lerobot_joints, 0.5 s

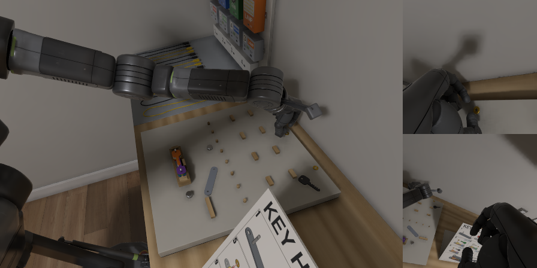R joints 134 7 -68 92 -81 113 -93, 299 46 563, 0 0 -100, 100 0 0, 11, tips 18 29 106, 17 65 108, 6 44 74, -10 40 66, -21 39 60. L joints 55 16 -42 50 8 -76 68, 657 282 37, 0 0 -100, -70 -71 0, 9, tips 17 -30 106, 18 -63 107, 7 -44 74, -10 -40 66, -21 -39 60. Torso joints 377. Base. Camera 472 -204 533, -8 71 -70, 99 -1 -12
{"right_j1.pos": 134.4, "right_j2.pos": 7.2, "right_j3.pos": -67.5, "right_j4.pos": 91.5, "right_j5.pos": -81.5, "right_j6.pos": 113.2, "right_j7.pos": -92.6, "right_grip.pos": 11, "right_thumb_x.pos": 17.6, "right_thumb_y.pos": 28.5, "right_thumb_z.pos": 106.4, "right_index_x.pos": 17.4, "right_index_y.pos": 65.3, "right_index_z.pos": 107.7, "right_middle_x.pos": 6.1, "right_middle_y.pos": 43.8, "right_middle_z.pos": 74.2, "right_ring_x.pos": -10.2, "right_ring_y.pos": 40.0, "right_ring_z.pos": 66.3, "right_little_x.pos": -21.0, "right_little_y.pos": 39.1, "right_little_z.pos": 60.0, "left_j1.pos": 55.2, "left_j2.pos": 16.1, "left_j3.pos": -42.3, "left_j4.pos": 50.2, "left_j5.pos": 7.9, "left_j6.pos": -76.4, "left_j7.pos": 67.7, "left_grip.pos": 9, "left_thumb_x.pos": 17.3, "left_thumb_y.pos": -29.8, "left_thumb_z.pos": 106.0, "left_index_x.pos": 17.7, "left_index_y.pos": -63.4, "left_index_z.pos": 107.5, "left_middle_x.pos": 6.5, "left_middle_y.pos": -43.9, "left_middle_z.pos": 73.8, "left_ring_x.pos": -10.3, "left_ring_y.pos": -40.1, "left_ring_z.pos": 65.7, "left_little_x.pos": -21.4, "left_little_y.pos": -39.0, "left_little_z.pos": 59.6, "t1.pos": 377.5, "forward.pos": 0.0, "left.pos": 0.0, "turn_left.pos": 0.0}

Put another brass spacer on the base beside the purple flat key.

{"right_j1.pos": 134.4, "right_j2.pos": 7.2, "right_j3.pos": -67.5, "right_j4.pos": 91.5, "right_j5.pos": -81.5, "right_j6.pos": 113.2, "right_j7.pos": -92.6, "right_grip.pos": 12, "right_thumb_x.pos": 17.8, "right_thumb_y.pos": 27.8, "right_thumb_z.pos": 106.5, "right_index_x.pos": 17.3, "right_index_y.pos": 65.4, "right_index_z.pos": 107.7, "right_middle_x.pos": 6.1, "right_middle_y.pos": 43.9, "right_middle_z.pos": 74.8, "right_ring_x.pos": -10.3, "right_ring_y.pos": 40.8, "right_ring_z.pos": 65.9, "right_little_x.pos": -20.4, "right_little_y.pos": 38.8, "right_little_z.pos": 59.9, "left_j1.pos": 54.6, "left_j2.pos": 15.4, "left_j3.pos": -42.4, "left_j4.pos": 48.2, "left_j5.pos": 7.4, "left_j6.pos": -74.3, "left_j7.pos": 68.2, "left_grip.pos": 8, "left_thumb_x.pos": 17.3, "left_thumb_y.pos": -30.3, "left_thumb_z.pos": 106.2, "left_index_x.pos": 17.8, "left_index_y.pos": -63.5, "left_index_z.pos": 107.5, "left_middle_x.pos": 5.5, "left_middle_y.pos": -43.5, "left_middle_z.pos": 74.1, "left_ring_x.pos": -9.9, "left_ring_y.pos": -40.1, "left_ring_z.pos": 66.9, "left_little_x.pos": -20.4, "left_little_y.pos": -39.0, "left_little_z.pos": 59.8, "t1.pos": 377.5, "forward.pos": 0.0, "left.pos": -0.1, "turn_left.pos": 0.0}
